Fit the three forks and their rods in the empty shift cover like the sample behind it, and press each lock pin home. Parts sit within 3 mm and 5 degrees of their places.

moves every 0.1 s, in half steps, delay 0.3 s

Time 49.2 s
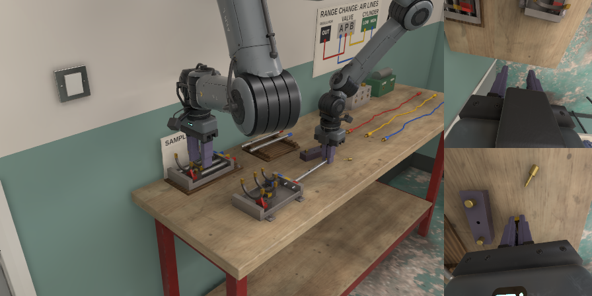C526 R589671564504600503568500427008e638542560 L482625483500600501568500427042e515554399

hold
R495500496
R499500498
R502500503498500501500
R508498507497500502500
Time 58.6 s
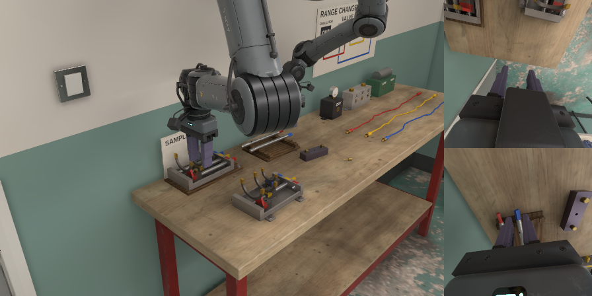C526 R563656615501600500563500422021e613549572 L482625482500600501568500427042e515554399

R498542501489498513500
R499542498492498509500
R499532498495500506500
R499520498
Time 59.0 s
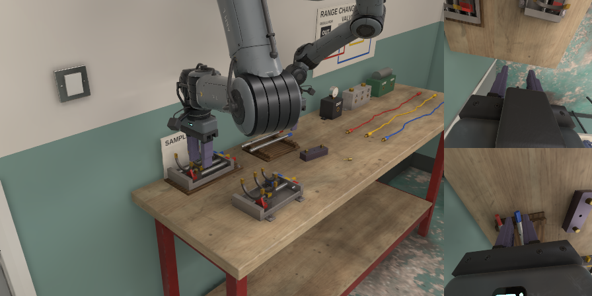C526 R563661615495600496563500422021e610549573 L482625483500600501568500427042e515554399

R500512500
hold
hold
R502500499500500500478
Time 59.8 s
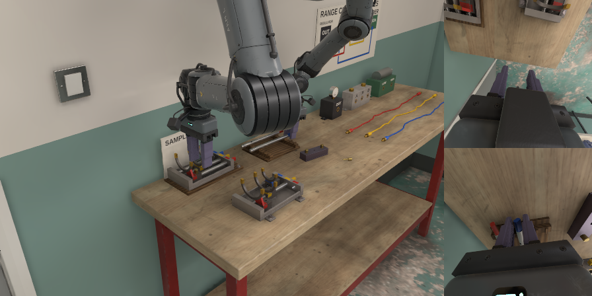C526 R563669615490599491564500423021e603551574 L482625483500600501568500427042e515554399

hold
hold
R500500500502500499500
R500500500502500496500
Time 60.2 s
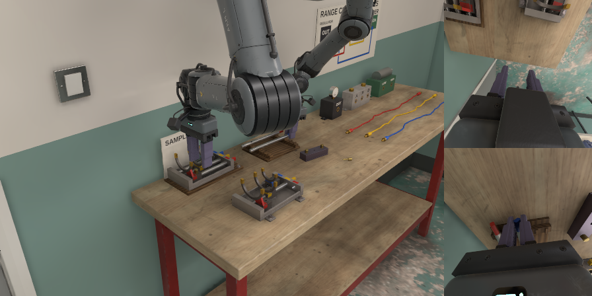C526 R563669614489599491564500423013e603551574 L482625482500600501568500427042e515554399

R501500502504500492500
R501500502507498490500
R503502500510500490500
R503502500508500491500
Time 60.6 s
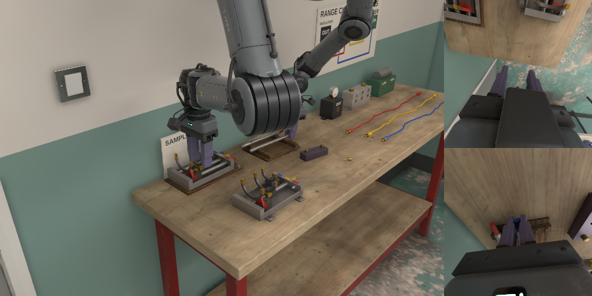C526 R563669615491599492563499423013e603551574 L482625482500600501568500427042e515554399

R500500500507500492500
R500500500505500494500
R500500500
hold
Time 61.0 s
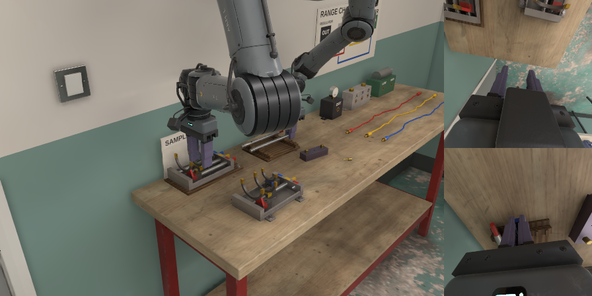C526 R563669615498600498563500423008e604551572 L482625482500600500568500427042e515554399

hold
R500496500
R500488500
R500476497
R504462492498498501500
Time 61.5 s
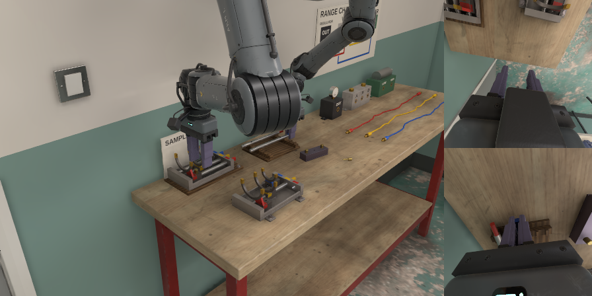C526 R563669615500600500563500423008e605552572 L482625483500600501568500427042e515554399

R512450476
R525448457497496502500
R532454439e577484470
R537462426497496502500
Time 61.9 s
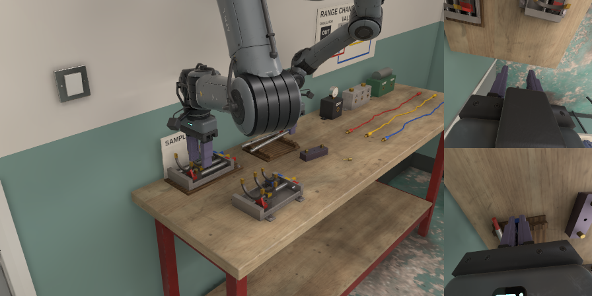C526 R564662613501600501563500423009e610550571 L482625483500600501568500427042e515554399

R539474419497496502500
R543482416495496504500
R544488415
R544494415498496504500
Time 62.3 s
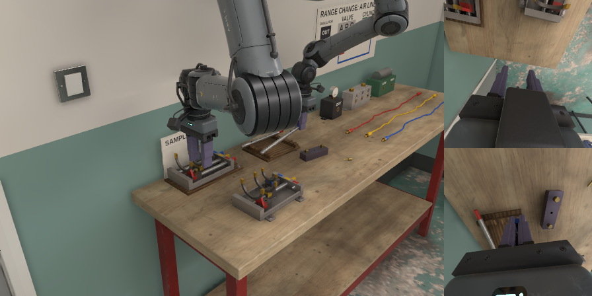C526 R571653599500600500565500424008e626547566 L482625482500600500568500427042e515554399

R539508422498496504500
R533524433497496502500
R521548455
R512568476
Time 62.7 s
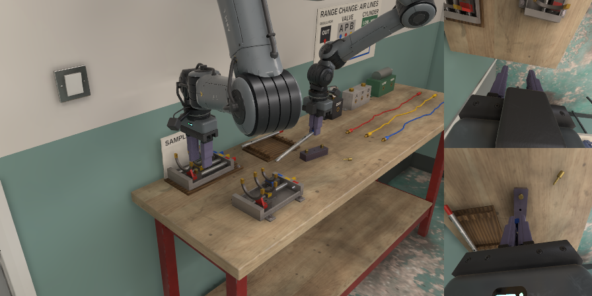C526 R581651580499600499567500426008e641539559 L482625482500600501568500427042e515554399

R502568489
R496558495
R499536498500500500500
R499518498
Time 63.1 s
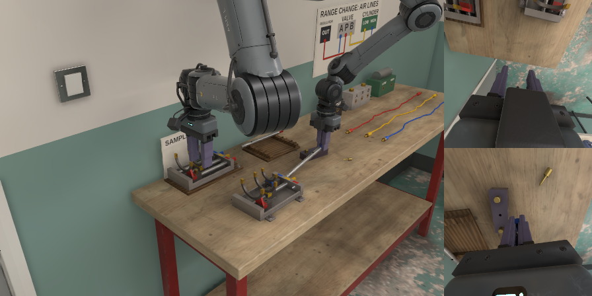C526 R586663571498600498568499427009e642541554 L482625482500600500568500427042e515554399

R499508498
R499502498
hold
hold
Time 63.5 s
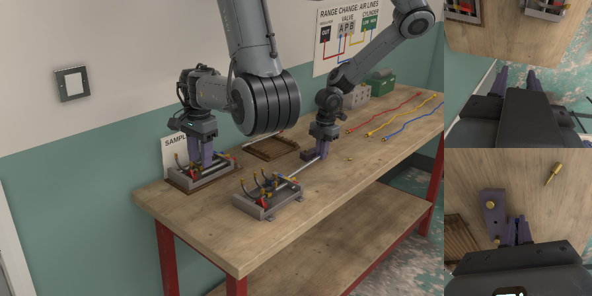C526 R585670571497600497568500427009e637546552 L482625483500600501568500427042e515554399

R500500500498500501500
hold
R497498500496500505500
R496498498495500506500
